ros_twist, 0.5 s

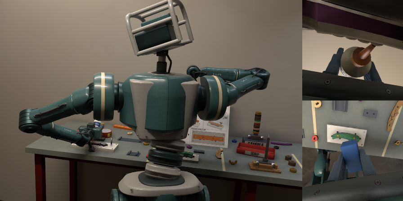R 292 -210 1027, 1 0 -100, 1 -100 0, 30. L 533 227 891, 94 -35 -1, 35 94 -1, 39. Base. Camera -1063 243 1388, 96 -18 -21, -18 -98 5

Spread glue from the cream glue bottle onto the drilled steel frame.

right_twist: {linear: {x: 0.000, y: 0.000, z: 0.000}, angular: {x: 0.00, y: 0.00, z: 0.00}}
right_gripper: {position: 0.021}
left_twist: {linear: {x: 0.009, y: 0.068, z: 0.005}, angular: {x: 0.00, y: 0.00, z: 0.00}}
left_gripper: {position: 0.033}
cmd_vel: {linear: {x: 0.000, y: 0.000}, angular: {z: 0.000}}
